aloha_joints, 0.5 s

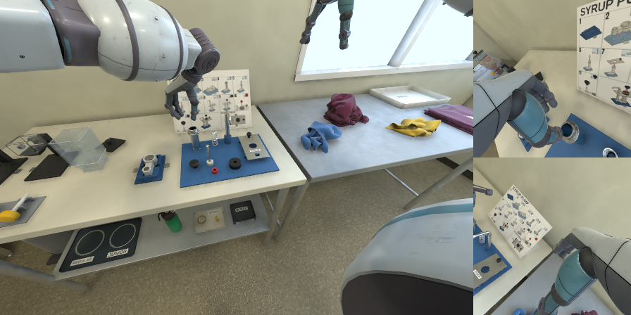R joints 39 99 21 97 97 -82 10, 600 -620 412, 0 0 -100, 100 0 0, 119, tips 21 -14 152, 30 130 154, 6 130 155. L joints 141 -4 -110 71 82 -91 112, 821 -188 173, 0 0 -100, -77 -64 0, 42, tips 22 -27 153, 33 -90 155, 10 -89 154. Torso joints 391. Base. Camera 219 -44 479, 62 -40 -68, -54 -84 0
[2.455, -0.065, -1.924, 1.247, 1.428, -1.581, 1.953, 0.35, 0.022, -0.027, 0.153, 0.033, -0.090, 0.155, 0.010, -0.089, 0.154, 0.689, 1.733, 0.363, 1.686, 1.699, -1.426, 0.172, 1.00, 0.021, -0.014, 0.152, 0.030, 0.130, 0.154, 0.006, 0.130, 0.155, 0.391, 0.000, 0.000, 0.000]

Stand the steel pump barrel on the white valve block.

[2.390, -0.092, -1.851, 1.209, 1.372, -1.685, 2.022, 0.35, 0.022, -0.027, 0.153, 0.033, -0.089, 0.154, 0.010, -0.090, 0.154, 0.689, 1.732, 0.363, 1.685, 1.699, -1.426, 0.171, 1.00, 0.021, -0.014, 0.152, 0.030, 0.130, 0.154, 0.006, 0.130, 0.155, 0.391, 0.000, 0.000, 0.000]
